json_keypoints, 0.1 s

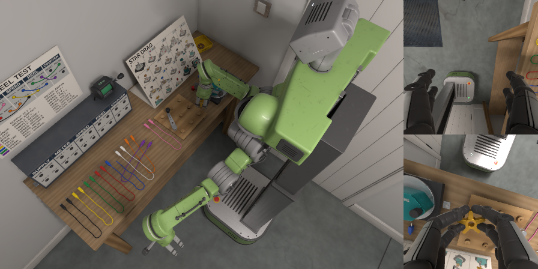R 437 -52 90, 1 1 -100, -31 95 1, 1, tips 18 -9 145, 18 9 145, -18 18 146, -18 -17 146. L 151 567 152, 1 -1 -100, 100 0 1, 126, tips 18 74 147, 18 -74 147, -18 -74 147, -18 74 147. Base. Camera -26 639 1309, 26 -39 -88, -79 -62 4
{"right": {"points": [435.8, -52.6, 210.2, 440.0, -61.7, 90.1, 433.5, -41.5, 90.2], "thumb": [18.3, -8.6, 144.7], "index": [18.4, 8.7, 144.7], "middle": [-18.4, 17.7, 146.2], "ring": [-18.4, -16.9, 146.4]}, "left": {"points": [149.6, 567.7, 271.7, 223.6, 567.1, 152.3, 77.5, 566.8, 151.1], "thumb": [18.4, 74.0, 146.6], "index": [18.4, -74.1, 146.5], "middle": [-18.4, -74.1, 146.5], "ring": [-18.4, 74.1, 146.5]}, "base": [0.0, 0.0, 0.000]}

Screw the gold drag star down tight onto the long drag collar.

{"right": {"points": [441.7, -75.5, 225.9, 449.4, -82.3, 105.9, 435.4, -67.9, 105.8], "thumb": [18.2, -0.2, 140.7], "index": [18.4, -4.7, 138.6], "middle": [-18.4, -1.5, 138.7], "ring": [-18.4, 3.9, 137.2]}, "left": {"points": [149.6, 567.9, 271.6, 223.5, 567.3, 152.2, 77.4, 567.0, 151.1]}}
